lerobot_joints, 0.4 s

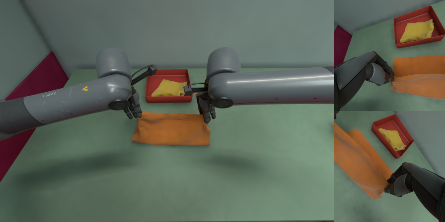R joints 87 73 -87 132 76 -75 71, 472 -136 109, -35 -16 -92, 92 10 -37, 0, tips 16 40 124, 24 51 125, 6 49 126, -13 48 121. L joints 54 61 -52 132 62 -96 107, 488 102 118, -23 -26 -94, -83 -44 33, 0, tips 17 -40 125, 24 -53 125, 6 -48 125, -13 -48 121. Torso joints 582. Base. Head 0 49. Camera 128 0 534, 66 0 -75, 0 -100 0
{"right_j1.pos": 86.5, "right_j2.pos": 73.2, "right_j3.pos": -87.1, "right_j4.pos": 132.1, "right_j5.pos": 75.8, "right_j6.pos": -75.1, "right_j7.pos": 70.5, "right_grip.pos": 0, "right_thumb_x.pos": 16.2, "right_thumb_y.pos": 40.2, "right_thumb_z.pos": 124.3, "right_index_x.pos": 23.8, "right_index_y.pos": 51.5, "right_index_z.pos": 125.2, "right_middle_x.pos": 5.6, "right_middle_y.pos": 49.0, "right_middle_z.pos": 125.7, "right_ring_x.pos": -12.6, "right_ring_y.pos": 47.7, "right_ring_z.pos": 121.2, "left_j1.pos": 53.7, "left_j2.pos": 61.0, "left_j3.pos": -52.4, "left_j4.pos": 131.6, "left_j5.pos": 62.0, "left_j6.pos": -96.3, "left_j7.pos": 106.7, "left_grip.pos": 0, "left_thumb_x.pos": 16.9, "left_thumb_y.pos": -39.8, "left_thumb_z.pos": 124.6, "left_index_x.pos": 24.0, "left_index_y.pos": -52.8, "left_index_z.pos": 124.9, "left_middle_x.pos": 5.6, "left_middle_y.pos": -47.9, "left_middle_z.pos": 125.4, "left_ring_x.pos": -12.6, "left_ring_y.pos": -47.6, "left_ring_z.pos": 121.1, "t1.pos": 581.9, "forward.pos": 0.0, "left.pos": 0.0, "turn_left.pos": 0.0, "pan.pos": -0.1, "tilt.pos": 48.7}

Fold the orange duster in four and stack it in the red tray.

{"right_j1.pos": 85.0, "right_j2.pos": 70.4, "right_j3.pos": -88.6, "right_j4.pos": 127.9, "right_j5.pos": 72.1, "right_j6.pos": -74.2, "right_j7.pos": 70.2, "right_grip.pos": 0, "right_thumb_x.pos": 19.2, "right_thumb_y.pos": 61.7, "right_thumb_z.pos": 115.6, "right_index_x.pos": 22.8, "right_index_y.pos": 36.6, "right_index_z.pos": 119.0, "right_middle_x.pos": 5.6, "right_middle_y.pos": 41.4, "right_middle_z.pos": 121.4, "right_ring_x.pos": -13.2, "right_ring_y.pos": 48.1, "right_ring_z.pos": 121.2, "left_j1.pos": 55.9, "left_j2.pos": 56.3, "left_j3.pos": -56.6, "left_j4.pos": 125.7, "left_j5.pos": 58.1, "left_j6.pos": -98.2, "left_j7.pos": 114.3, "left_grip.pos": 0, "left_thumb_x.pos": 19.4, "left_thumb_y.pos": -61.5, "left_thumb_z.pos": 116.0, "left_index_x.pos": 22.9, "left_index_y.pos": -41.3, "left_index_z.pos": 120.8, "left_middle_x.pos": 5.6, "left_middle_y.pos": -41.6, "left_middle_z.pos": 121.9, "left_ring_x.pos": -13.0, "left_ring_y.pos": -47.9, "left_ring_z.pos": 121.0, "t1.pos": 582.7, "forward.pos": 0.2, "left.pos": 0.0, "turn_left.pos": 0.0, "pan.pos": -0.1, "tilt.pos": 48.7}
